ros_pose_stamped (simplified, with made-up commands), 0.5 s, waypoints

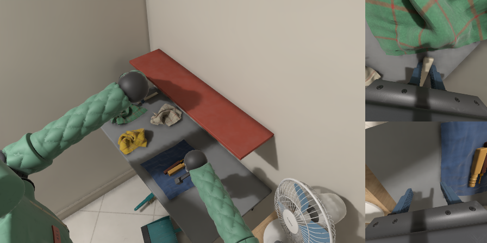R 712 -78 101, 18 1 -98, -7 100 0, 70. L 809 637 16, 37 9 -92, -9 99 6, 21. Base. Camera 285 -556 1164, 39 57 -72, 82 -57 0
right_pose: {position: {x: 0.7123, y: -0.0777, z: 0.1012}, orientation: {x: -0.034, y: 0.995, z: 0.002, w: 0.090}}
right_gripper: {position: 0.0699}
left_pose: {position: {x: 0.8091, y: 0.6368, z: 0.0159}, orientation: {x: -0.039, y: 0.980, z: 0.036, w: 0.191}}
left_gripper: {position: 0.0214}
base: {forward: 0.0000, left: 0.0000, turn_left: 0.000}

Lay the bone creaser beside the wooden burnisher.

right_pose: {position: {x: 0.7124, y: -0.0776, z: 0.1012}, orientation: {x: -0.034, y: 0.995, z: 0.002, w: 0.090}}
left_pose: {position: {x: 0.8075, y: 0.6360, z: 0.0224}, orientation: {x: -0.034, y: 0.980, z: 0.037, w: 0.194}}
left_gripper: {position: 0.0115}
base: {forward: -0.0001, left: -0.0001, turn_left: 0.000}
